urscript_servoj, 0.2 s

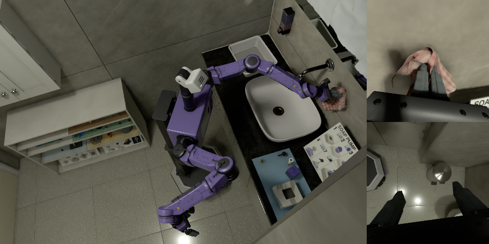R joints 117 9 -103 126 -142 125 135, 192 -570 321, 43 1 -90, 65 -70 30, 94. L joints 102 33 68 60 -134 -45 -87, 831 320 349, 92 24 -31, 25 -97 0, 7. Torso joints 798. Base. Camera 394 -696 1705, -25 43 -87, 95 27 -14
servoj([2.0343, 0.1528, -1.7947, 2.1906, -2.4843, 2.1802, 2.3632]) # right
rq_move(0) # right
servoj([1.7729, 0.5748, 1.1850, 1.0503, -2.3342, -0.7830, -1.5241]) # left
rq_move(235) # left
set_torso([0.798])
set_base([0.000, 0.000, 0.0000])

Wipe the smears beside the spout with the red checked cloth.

servoj([2.0320, 0.1513, -1.7939, 2.1905, -2.4827, 2.1806, 2.3650]) # right
servoj([1.7785, 0.6569, 1.1639, 1.1295, -2.3830, -0.7663, -1.4918]) # left
rq_move(239) # left
set_base([0.000, 0.000, -0.0002])
